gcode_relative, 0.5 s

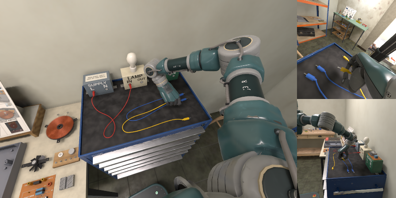R 438 -333 1018, -1 -27 -96, -99 -12 4, 2, tips 18 34 106, 19 56 108, 7 45 63, -10 43 56, -22 42 51. Base. Head -25 52. Camera 122 -37 1566, 56 -26 -79, -42 -91 0

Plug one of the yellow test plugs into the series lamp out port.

G91 G1 X76.7 Y50.5 Z5.7 A-0.9 B4.4 C41.3 S0.0
M100 (thumb) -0.2 0.9 -0.8
